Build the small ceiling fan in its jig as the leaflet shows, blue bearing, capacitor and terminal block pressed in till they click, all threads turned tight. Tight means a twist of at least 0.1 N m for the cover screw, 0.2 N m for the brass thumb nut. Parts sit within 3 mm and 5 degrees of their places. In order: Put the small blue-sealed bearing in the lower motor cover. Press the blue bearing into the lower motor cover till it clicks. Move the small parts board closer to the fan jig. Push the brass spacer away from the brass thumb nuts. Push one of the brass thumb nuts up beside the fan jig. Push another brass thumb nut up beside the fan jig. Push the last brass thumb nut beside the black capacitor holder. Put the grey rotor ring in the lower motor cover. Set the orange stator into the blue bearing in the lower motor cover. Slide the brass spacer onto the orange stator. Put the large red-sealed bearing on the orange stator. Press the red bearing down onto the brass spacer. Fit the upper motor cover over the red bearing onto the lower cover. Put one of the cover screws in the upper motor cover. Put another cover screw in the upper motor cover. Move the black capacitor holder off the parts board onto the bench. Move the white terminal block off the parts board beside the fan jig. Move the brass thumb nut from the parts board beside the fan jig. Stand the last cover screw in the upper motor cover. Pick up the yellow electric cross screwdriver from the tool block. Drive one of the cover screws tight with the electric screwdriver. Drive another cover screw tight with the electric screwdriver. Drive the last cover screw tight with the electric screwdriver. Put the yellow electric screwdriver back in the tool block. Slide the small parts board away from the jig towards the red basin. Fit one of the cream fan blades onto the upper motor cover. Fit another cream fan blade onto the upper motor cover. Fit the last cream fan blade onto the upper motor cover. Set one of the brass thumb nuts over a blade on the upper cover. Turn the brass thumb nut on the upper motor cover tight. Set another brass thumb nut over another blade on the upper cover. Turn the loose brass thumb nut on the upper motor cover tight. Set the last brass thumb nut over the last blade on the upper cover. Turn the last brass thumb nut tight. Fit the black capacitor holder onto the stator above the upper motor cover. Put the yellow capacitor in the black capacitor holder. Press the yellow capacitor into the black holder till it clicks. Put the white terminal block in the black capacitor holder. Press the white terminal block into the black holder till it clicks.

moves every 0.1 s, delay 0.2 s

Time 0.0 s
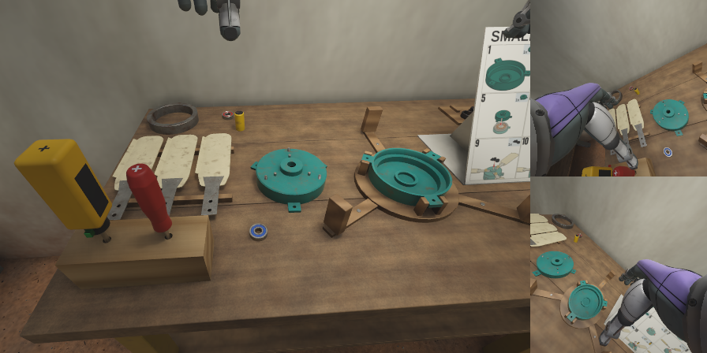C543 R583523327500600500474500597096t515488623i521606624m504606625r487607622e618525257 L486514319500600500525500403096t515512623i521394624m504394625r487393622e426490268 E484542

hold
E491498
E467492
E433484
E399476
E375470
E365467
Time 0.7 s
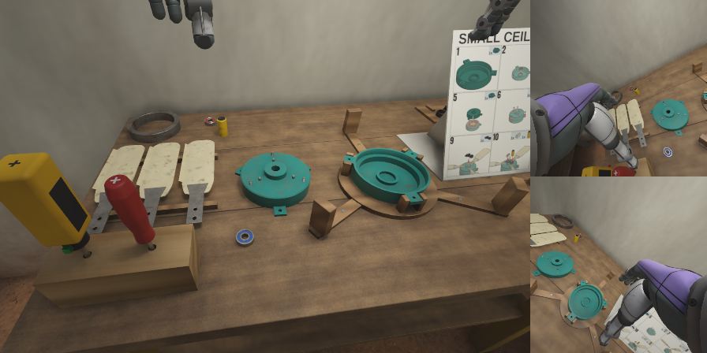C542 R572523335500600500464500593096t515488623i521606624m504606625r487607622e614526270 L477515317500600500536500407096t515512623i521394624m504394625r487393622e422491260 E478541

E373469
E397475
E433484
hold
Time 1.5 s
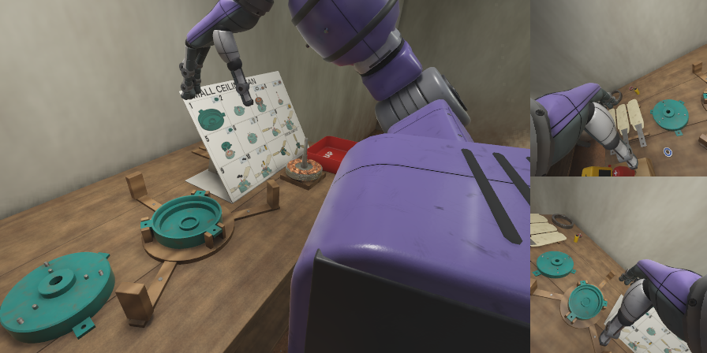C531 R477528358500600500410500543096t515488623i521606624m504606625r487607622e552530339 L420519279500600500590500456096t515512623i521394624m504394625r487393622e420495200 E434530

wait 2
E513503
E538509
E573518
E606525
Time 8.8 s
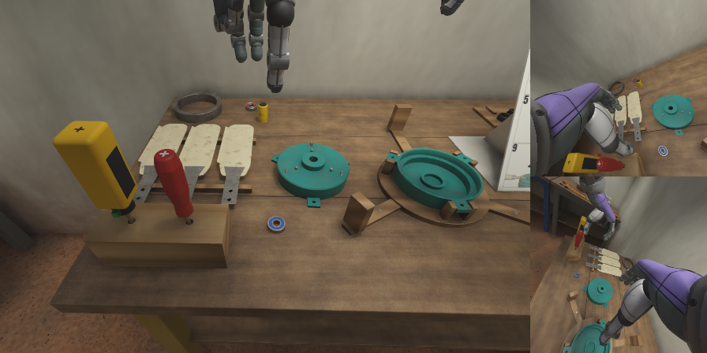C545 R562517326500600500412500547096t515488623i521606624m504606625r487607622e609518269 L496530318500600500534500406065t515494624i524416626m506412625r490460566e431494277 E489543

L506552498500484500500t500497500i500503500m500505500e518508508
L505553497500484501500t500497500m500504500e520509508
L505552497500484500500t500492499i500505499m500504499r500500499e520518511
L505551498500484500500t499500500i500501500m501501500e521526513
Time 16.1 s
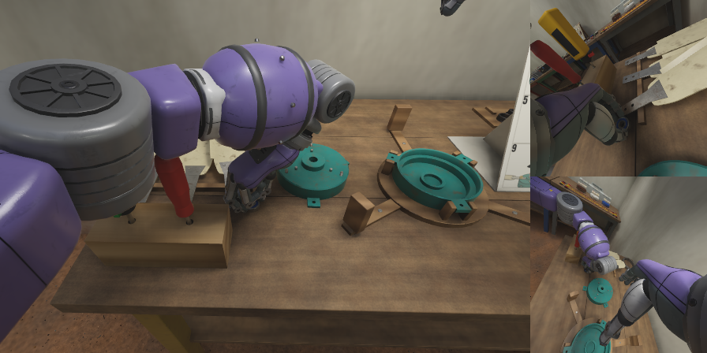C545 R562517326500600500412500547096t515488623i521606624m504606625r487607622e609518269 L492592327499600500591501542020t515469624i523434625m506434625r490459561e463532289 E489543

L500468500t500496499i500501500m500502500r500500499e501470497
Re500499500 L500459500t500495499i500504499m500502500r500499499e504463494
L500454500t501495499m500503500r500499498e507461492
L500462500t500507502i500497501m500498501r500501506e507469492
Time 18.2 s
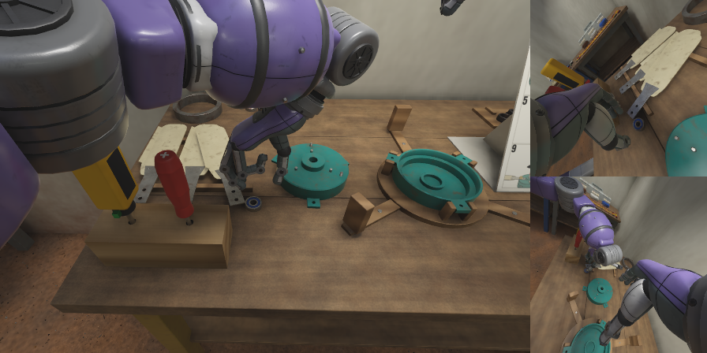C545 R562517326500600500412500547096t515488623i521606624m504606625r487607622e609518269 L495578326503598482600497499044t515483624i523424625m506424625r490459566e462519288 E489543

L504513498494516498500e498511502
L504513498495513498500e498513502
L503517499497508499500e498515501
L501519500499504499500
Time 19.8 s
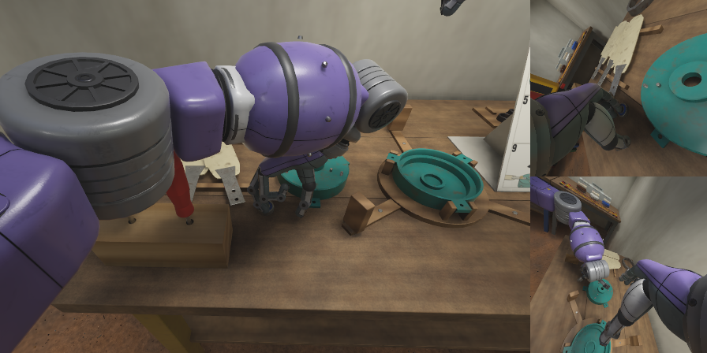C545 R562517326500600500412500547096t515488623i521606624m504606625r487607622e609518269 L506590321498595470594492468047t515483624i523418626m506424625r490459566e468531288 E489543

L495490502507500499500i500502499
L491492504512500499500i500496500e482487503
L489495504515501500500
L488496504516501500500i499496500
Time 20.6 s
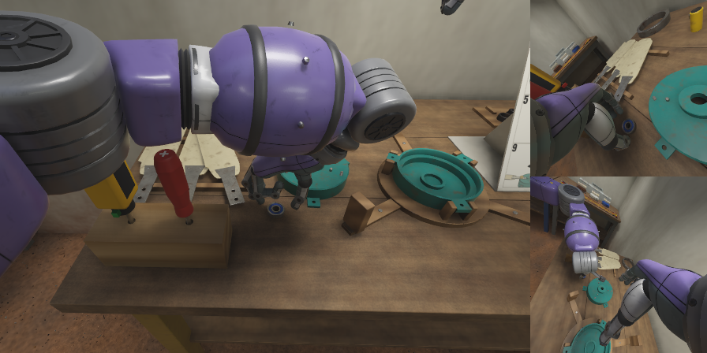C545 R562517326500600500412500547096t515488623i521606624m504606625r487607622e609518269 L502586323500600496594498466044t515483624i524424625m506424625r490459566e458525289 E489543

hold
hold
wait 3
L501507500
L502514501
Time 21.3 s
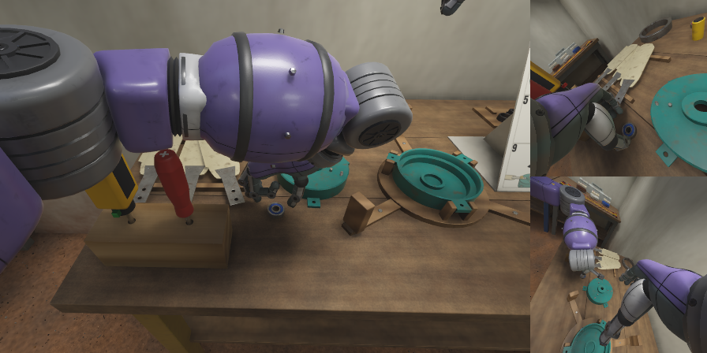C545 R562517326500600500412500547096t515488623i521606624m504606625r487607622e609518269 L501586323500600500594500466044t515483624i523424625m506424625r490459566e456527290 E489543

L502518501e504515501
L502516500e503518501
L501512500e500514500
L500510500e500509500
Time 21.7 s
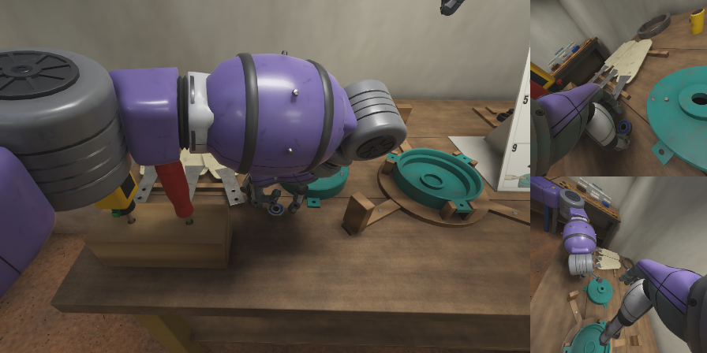C545 R562517326500600500412500547096t515488623i521606624m504606625r487607622e609518269 L502591324500600500594500466044t515483624i523424625m506424625r490459566e457530290 E489543

hold
L500504500500500501500
Lt500494500i500505500m500505500
Lt500489500i500510500m500510500
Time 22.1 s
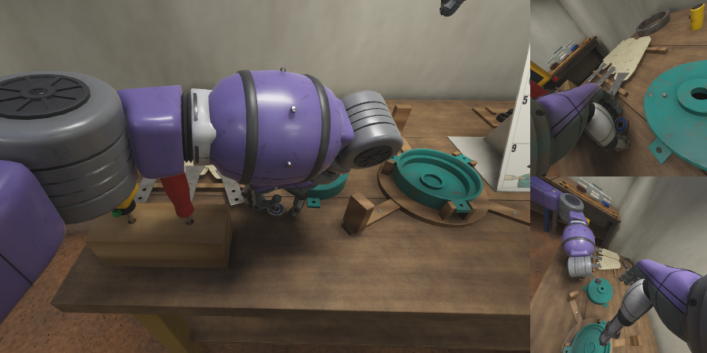C545 R562517326500600500412500547096t515488623i521606624m504606625r487607622e609518269 L502594324501600500594499466044t515483624i523424625m506424625r490459566e457534290 E489543

Lt501488500i500511500m500511500
Lt501488500i500504500m500504500
Lt501494499i500504500m500504500
Lt500493499
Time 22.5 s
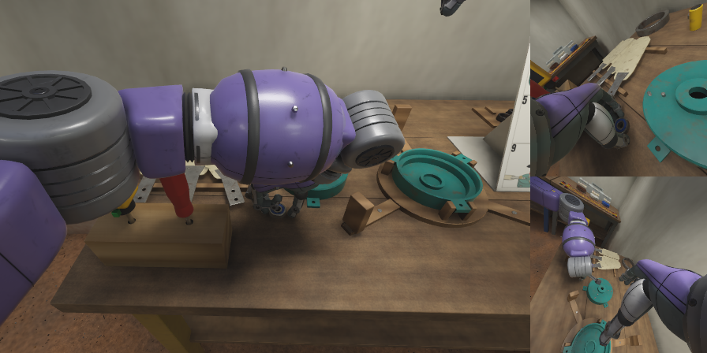C545 R562517326500600500412500547096t515488623i521606624m504606625r487607622e609518269 L503594324501600500594499465031t514479625i523434625m506434625r490459566e457534290 E489543

Lt500497499i500499500m501500500
Lt501492499i500500499m500501500r500500499
Lt501486497i500503499m500503498r500500497
Lt502483496i499506499m500505498
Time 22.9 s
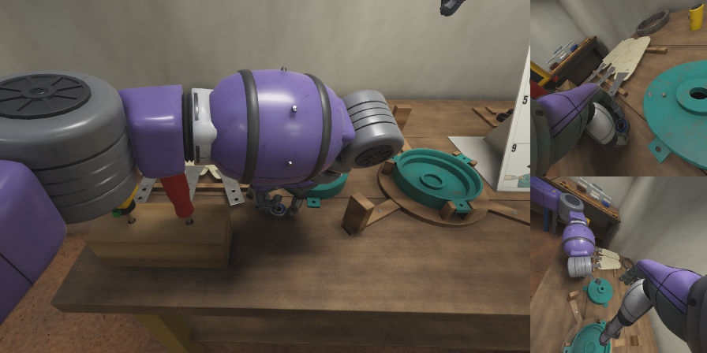C545 R562517326500600500412500547096t515488623i521606624m504606625r487607622e609518269 L503594324501600500594499466028t515477624i523434625m506435625r490459566e457534290 E489543

Lm500505498r500500497
L498504500r500500497
Lm500506498
Lr500500497
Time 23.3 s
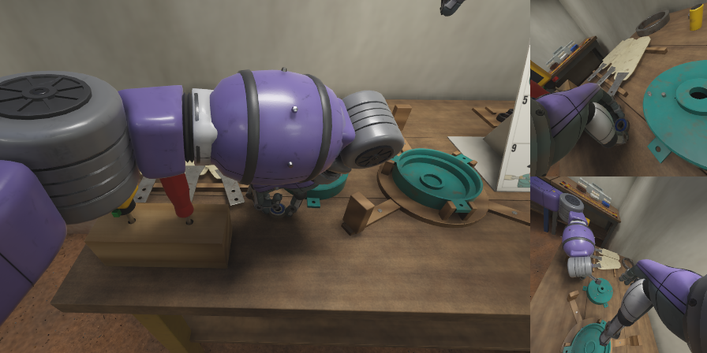C545 R562517326500600500412500547096t515488623i521606624m504606625r487607622e609518269 L503594324501600500594500465025t515475624i523435625m506435625r490459562e457534290 E489543

Lt501485497
L499502500r500499497
L499498500
L499493500
L499486500t501486497i499506498r500499498
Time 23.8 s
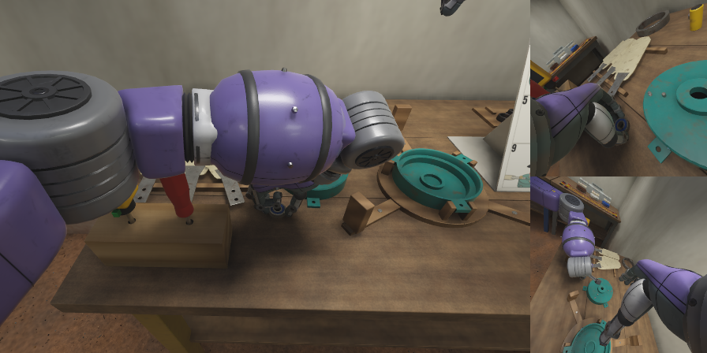C545 R562517326500600500412500547096t515488623i521606624m504606625r487607622e609518269 L503594324500600500594500465025t515475624i523435625m506435625r490459559e457534290 E489543

L500477500
L500467500e499478499
L500460500e499467497
L500457500e500464496
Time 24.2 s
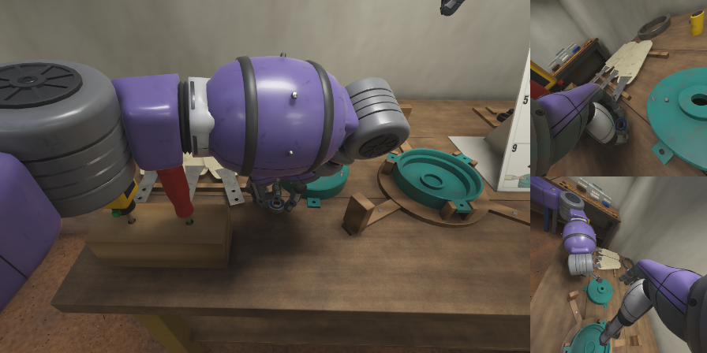C545 R562517326500600500412500547096t515488623i521606624m504606625r487607622e609518269 L502588323500600500594500465025t515474624i523435625m506435625r490458556e457531290 E489543

L500457500e500464493
L500456500e503465492
L500456500e503463489
L501456499e505465488
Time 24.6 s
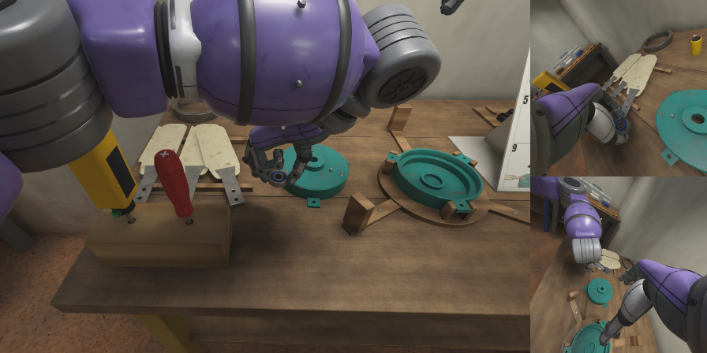C545 R562517326500600500412500547096t515488623i521606624m504606625r487607622e609518269 L502571323500600500594500465025t515474624i523435625m506435625r490458556e457517288 E489543

L500457500e505466486
L500457500e506468485
L500457500e507470484
L500457500e509472483
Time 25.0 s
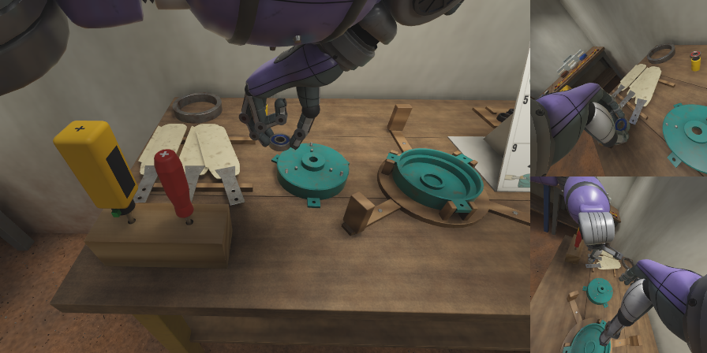C545 R562517326500600500412500547096t515488623i521606624m504606625r487607622e609518269 L502553323500600500594500466025t515474624i523435625m506435625r490458556e459502283 E489543

L500457500e511473481
L500457500e512474479
L500462500e513478481
L500476500e509487488
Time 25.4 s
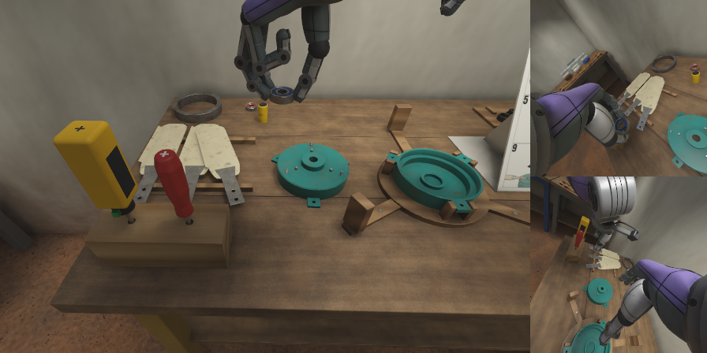C545 R562517326500600500412500547096t515488623i521606624m504606625r487607622e609518269 L502535323500600500594500466025t515474624i523435625m506435625r490458556e462490276 E489543

L500490500e504495495
hold
hold
hold
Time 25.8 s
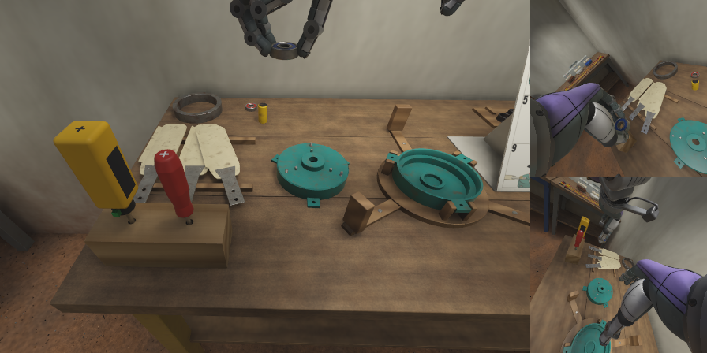C545 R562517326500600500412500547096t515488623i521606624m504606625r487607622e609518269 L502524323500600500594500465025t515474624i523435625m506435625r490458556e466484271 E489543

hold
B501497499
B502494498
B503490497
B504486496
B506483495
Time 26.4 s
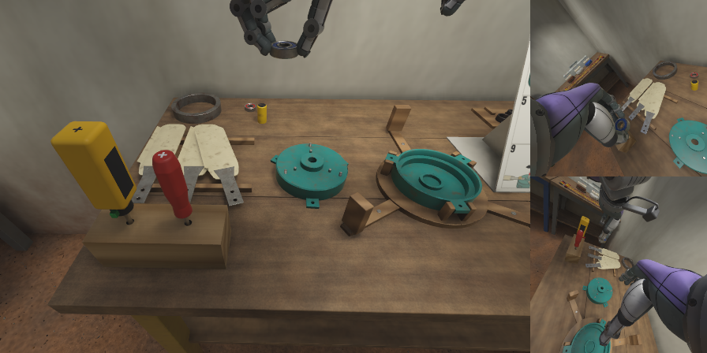C545 R562517326500600500412500547096t515488623i521606624m504606625r487607622e610518269 L502524323500600500594500466025t515474624i523435625m506435625r490458556e466484271 E489543

B507481494
B508478494
B508475493
B509472492
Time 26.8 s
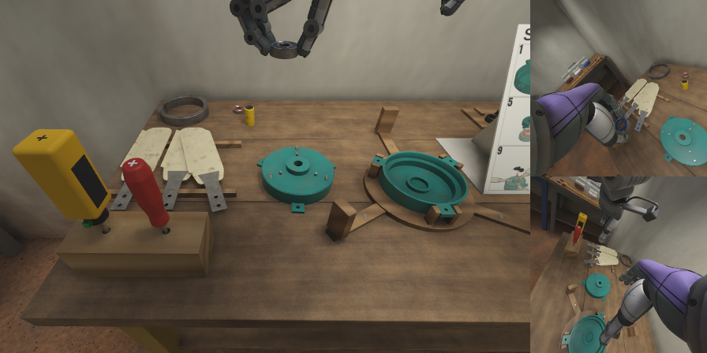C545 R562517326500600500412500547096t515488623i521606624m504606625r487607622e609518269 L502524323500600500594500466025t515474624i523435625m506435625r490458556e466484271 E489543

B510469491
B511467490
B511465490
B511464489
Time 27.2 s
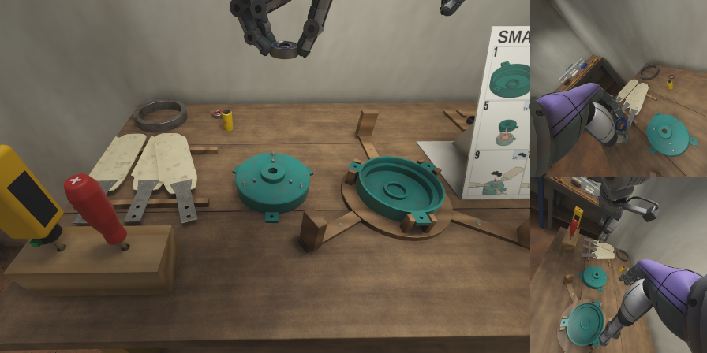C545 R562517326500600500412500547096t515488623i521606624m504606625r487607622e609518269 L502524323500600500594500466025t515474624i523435625m506435625r490458556e466484271 E489543

B512462489
L501500500 B513461488
B513460489
B513460488
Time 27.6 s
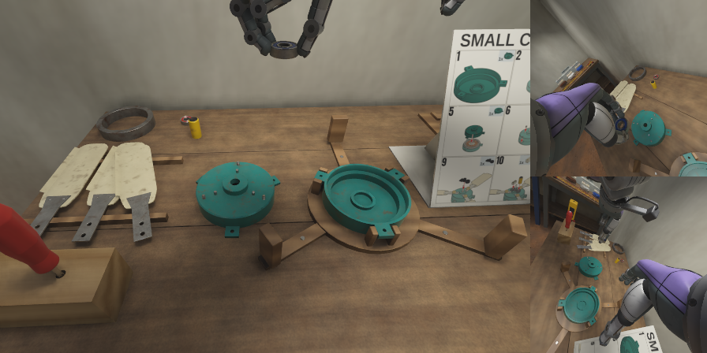C545 R562517326500600500412500547096t515488623i521606624m504606625r487607622e609518269 L502524323500600500594500466025t515474624i523435625m506435625r490458556e466484271 E489543

B513459488
B513459488
B513459488
B513460488
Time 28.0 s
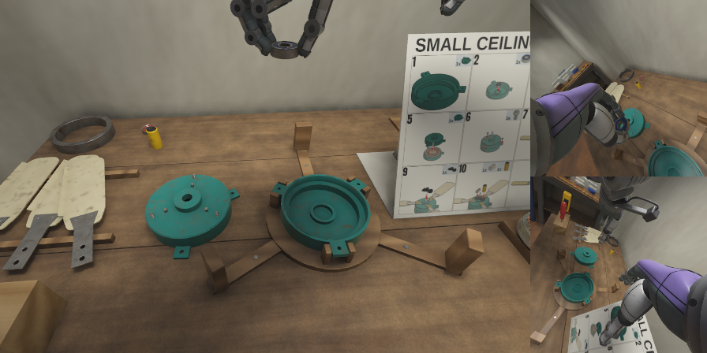C545 R562517326500600500412500547096t515488623i521606624m504606625r487607622e609518269 L502524323500600500594500466025t515474624i523435625m506435625r490458556e466484271 E489543

B513460488
B512461489
B512463490
B512464490
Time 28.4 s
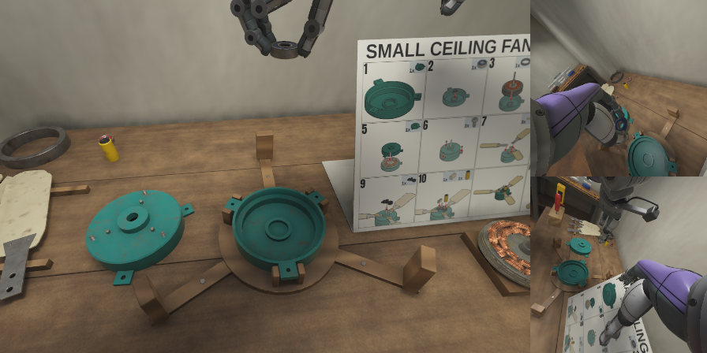C545 R562517326500600500412500547096t515488623i521606624m504606625r487607622e609518269 L502524323500600500594500466025t515474624i523435625m506435625r490458556e466484271 E489543

B511466490
Lt500487497i500507498m499506498r500499500 B510469490
B510470491
B509472492
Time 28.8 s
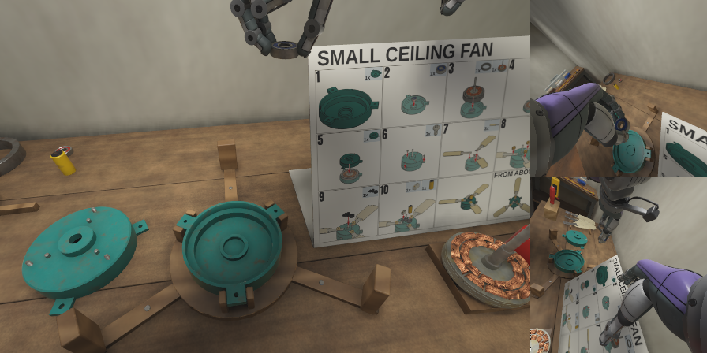C545 R562517326500600500412500547096t515488623i521606624m504606625r487607622e609518269 L502524323500600500594500466025t515474624i523435625m506435625r490458556e466484271 E489543

B508475493
B507479493
B506482494
B505485496
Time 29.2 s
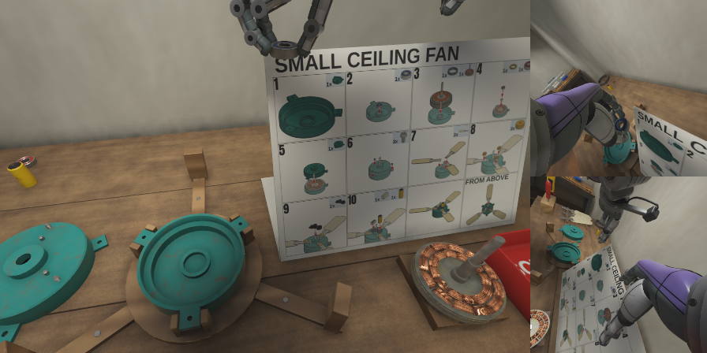C545 R562517326500600500412500547096t515488623i521606624m504606625r487607622e609518269 L502524323499600500594501466024t514474624i524435625m506435625r490457556e466484271 E489543

B504487497
B503491497
B502494498
hold
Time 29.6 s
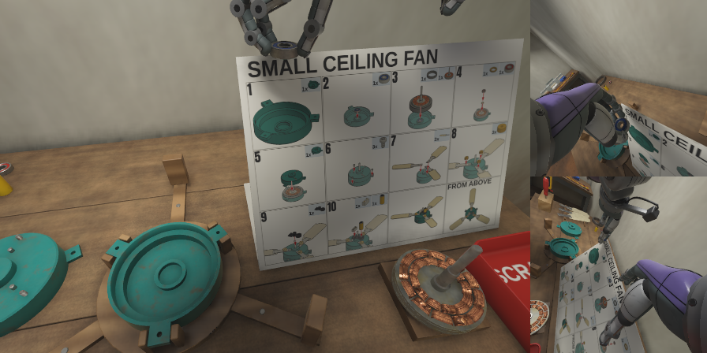C545 R562517326500600500412500547096t515488623i521606624m504606625r487607622e609518269 L502524323500600500594501466024t514474624i524435625m506435625r490457556e466484271 E489543

hold
Lt502487497
hold
hold
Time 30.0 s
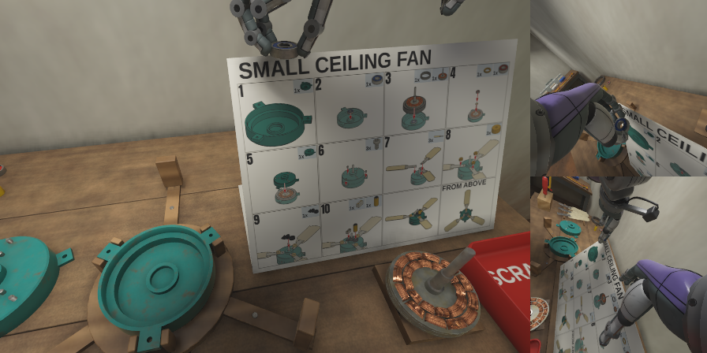C545 R562517326500600500412500547096t515488623i521606624m504606625r487607622e609518269 L502524323500600500594500466024t514474624i524435625m506435625r490457556e466484271 E489543

hold
hold
hold
L491501496
L480503492
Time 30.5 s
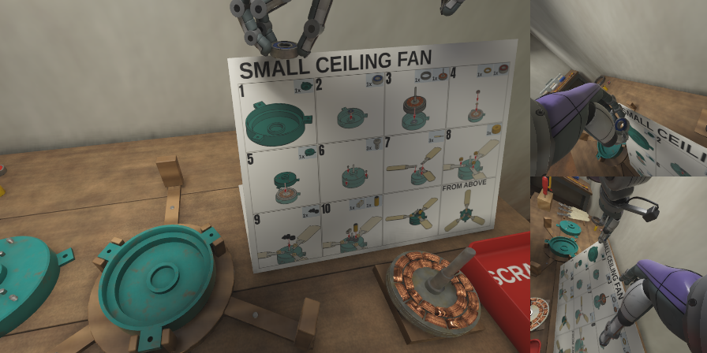C545 R562517326500600500412500547096t515488623i521606624m504606625r487607622e609518269 L502524323500600500594500466024t514474624i524435625m505435625r490457556e466484271 E489543

L469505487
L462507484e452496500
L460511482e450499499
L463517482499501500500e454500496
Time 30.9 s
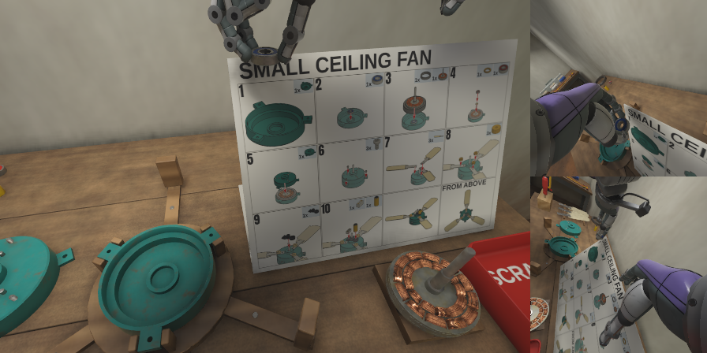C545 R562517326500600500412500547096t515488623i521606624m504606625r487607622e609518269 L495525321500600500594500465024t514474624i524435625m505435625r490457556e457482271 E489543

L467526480499502500500
L470535478500503500500
L476543478500503500500
L482546479499504500500
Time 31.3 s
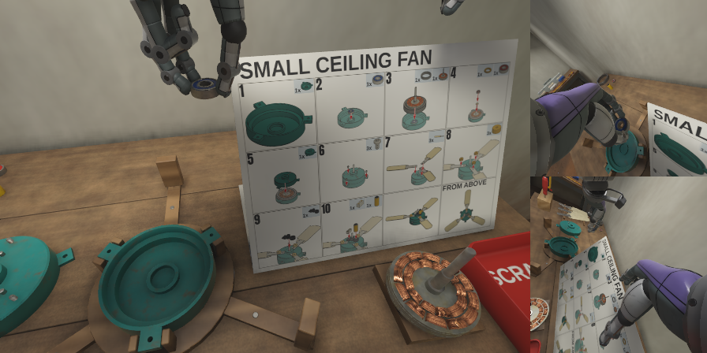C545 R562517326500600500412500547096t515488623i521606624m504606625r487607622e609518269 L480532313500600500593500464024t514474624i524435625m505435625r490457556e437482270 E489543

L484548478499504500500t503487497i498507498
L484548479500504500500e482514503
L484549478500504500500e485515504
L484547479499504500500e487517505
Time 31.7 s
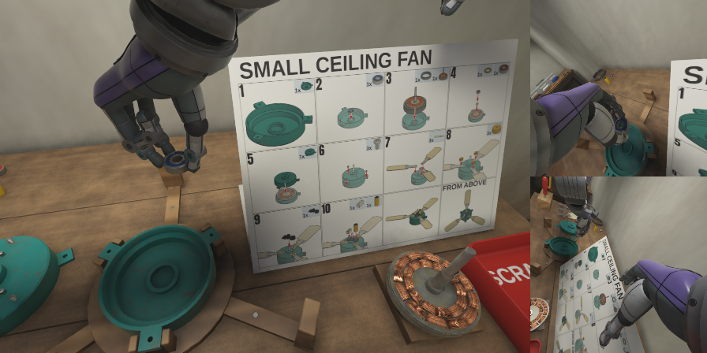C545 R562517326500600500412500547096t515488623i521606624m504606625r487607622e609518269 L471551304500600501591500459024t515474624i524435625m505435625r490457556e425488271 E489543

L485545480499503500500
L486543481500503500500
L489533485500503500500
L492523490t500487497
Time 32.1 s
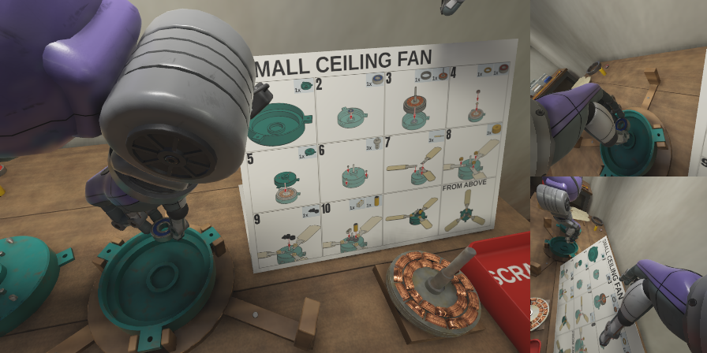C545 R562517326500600500412500547096t515488623i521606624m504606625r487607622e609518269 L464571295500600500589500454024t516474624i524435625m505435625r490457556e419495273 E489543

L496511495500501500500
hold
L500500500
hold
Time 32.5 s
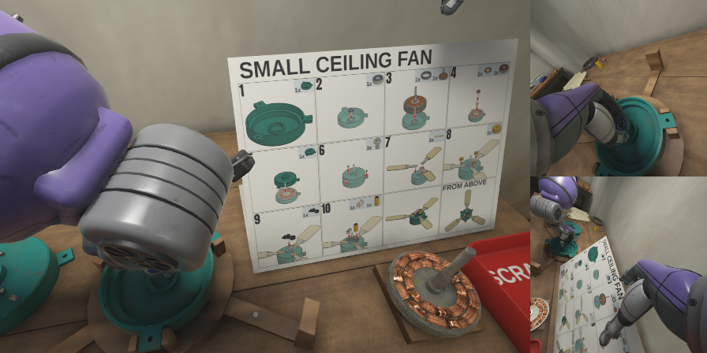C545 R562517326500600500412500547096t515488623i521606624m504606625r487607622e609518269 L460582291501600501587500451024t515474624i524435625m505435625r490457556e417500275 E489543

hold
hold
hold
L500508500
L500515500
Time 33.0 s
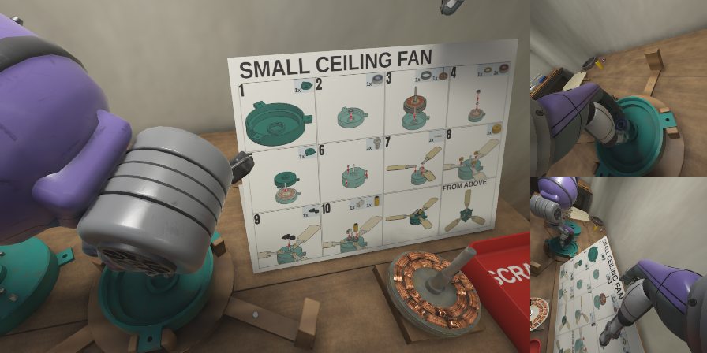C545 R562517326500600500412500547096t515488623i521606624m504606625r487607622e609518269 L460582291501600501587500451024t515474624i524435625m505435625r490457556e417500275 E489543

L499516500
L500511500
L500506500
hold
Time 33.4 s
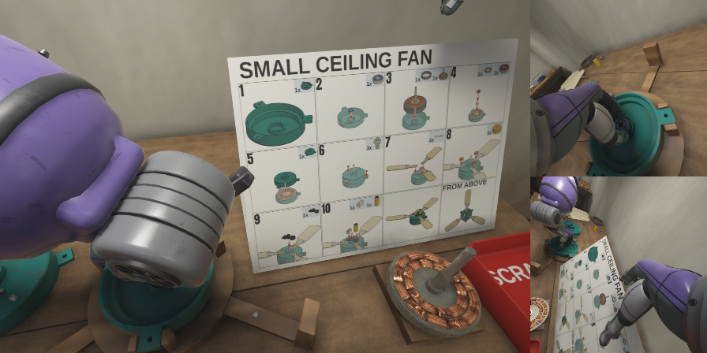C545 R562517326500600500412500547096t515488623i521606624m504606625r487607622e609518269 L460587291501600501587500451024t515474624i524435625m505435625r490457556e417503277 E489543

hold
Lt500490498i499506498m501504498
Lt500497499i500502499m500501499
Lt500501500i500499500m500499500
Li500498500m499499500
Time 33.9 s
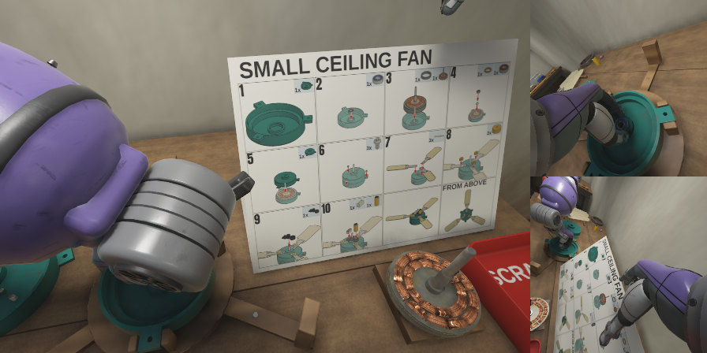C545 R562517326500600500412500547096t515488623i521606624m504606625r487607622e609518269 L460588291501600501587500451025t515475624i524435625m506435625r490457556e418504278 E489543

Lt500501500i500498500m500498500
Lt500502500i500498500m500498500
Lt500504500i500496500m500496500
Lt500503500m500496501r500502504
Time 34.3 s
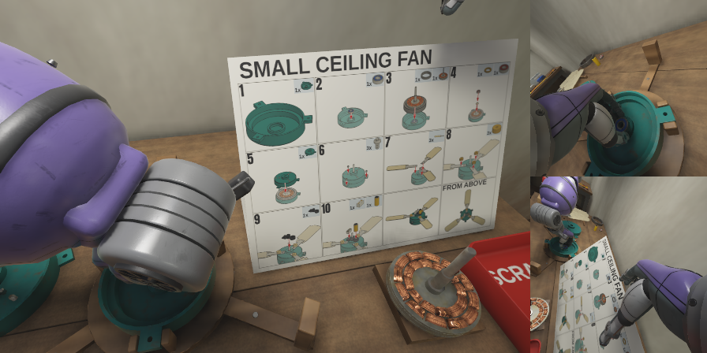C545 R562517326500600500412500547096t515488623i521606624m504606625r487607622e609518269 L460588291501600501587500451028t515476625i524433625m505433625r490457556e418504278 E489543

Lt500501500r500503506
Li500498501m501498500r500503507
Lr500501506
L500496500
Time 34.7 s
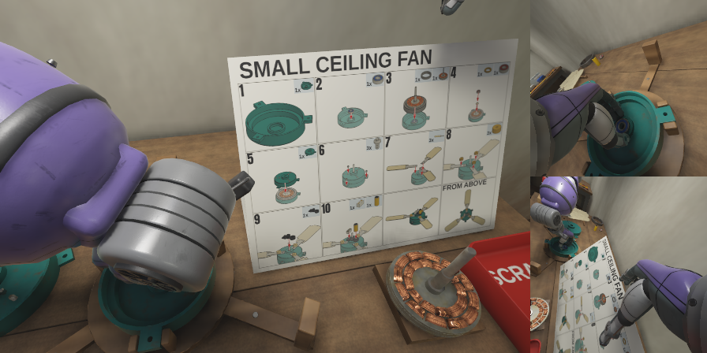C545 R562517326500600500412500547096t515488623i521606624m504606625r487607622e609518269 L460588291501600501587500451035t515479625i524429625m505429625r490459559e418504278 E489543

L500492500t500496500i500503500m500503500r500500503e501491496
Lt500490500i500509500m500509500e501493497
L501498499499500500500t500496500i500504500m500503500
Lt501494499i500504499m500502499r500500499
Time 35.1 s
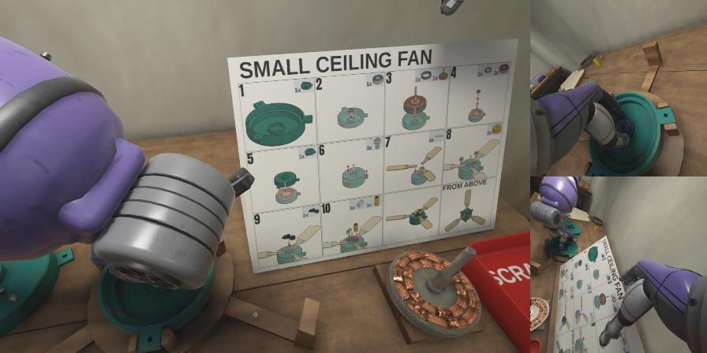C545 R562517326500600500412500547096t515488623i521606624m504606625r487607622e609518269 L460586291501600501587500451035t515478625i524428626m506429625r490460565e418503277 E489543

L500500500t500498500i500503500m500502500r500499500
Lt500496500i500505500m500504500r500499500
Lt500497500r500500501
Lt500499500i500501500
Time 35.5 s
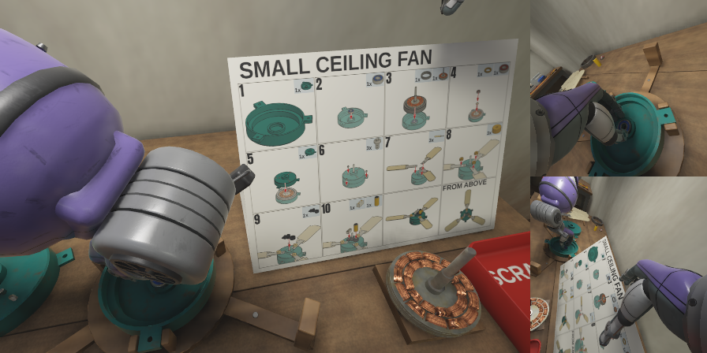C545 R562517326500600500412500547096t515488623i521606624m504606625r487607622e609518269 L460586291501600500587499451022t515471624i524435625m506434625r490460566e418502277 E489543

Lt500495498i499503499m500502499r500500499
Lt500499500i500501500m500501500r500500499
Lt500499500i500502500
Lt500495499i500503499m500502499r500500498
Lt500500501i500501500m500501501r500500501
Lt500498500i500501500m500501500r500500501
L500501500t501494498i500503499m500503499r500500499
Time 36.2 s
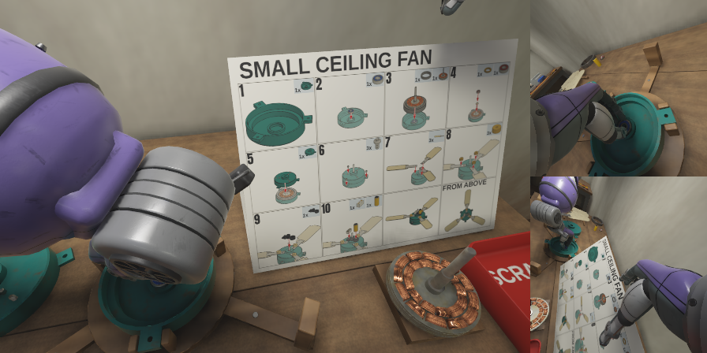C545 R562517326500600500412500547096t515488623i521606624m504606625r487607622e609518269 L460586291501600500587499451011t515466624i524441625m506438624r490459565e418502277 E489543

L500504500t500501500i500499500m500501500r500500501
L500508500m500500501r500500501
L500509500r500500501
L500509500t500503501
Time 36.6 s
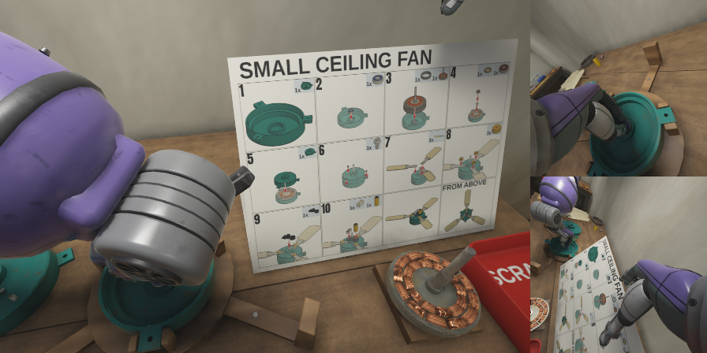C545 R562517326500600500412500547096t515488623i521606624m504606625r487607622e609518269 L460587291501600500587499451007t516463623i524442625m506441624r490460566e418503277 E489543

L500513500t500504501i501497501m500499501
L500515500m500498501
Lt500505502i501496502
L500515500499500500500i500497501
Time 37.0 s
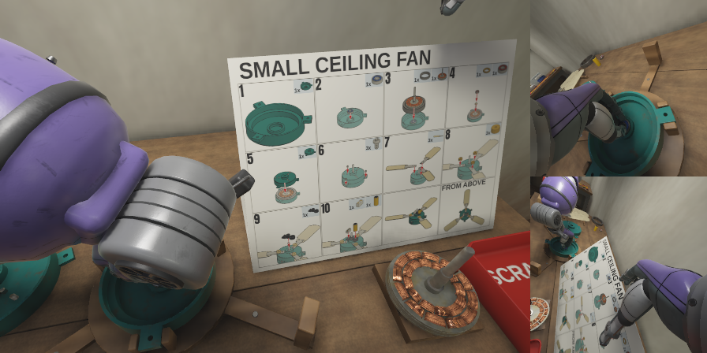C545 R562517326500600500412500547096t515488623i521606624m504606625r487607622e609518269 L460587291500600501587500451008t515464623i523442624m506441624r490460566e418504278 E489543

Lt500498500i500500501m500501500r500500499
Lt501497500i500501500m500502500r500500497
Lt501497499
Lt501496499i500502499m500503499r500500497
L500514500t501495499r500500498
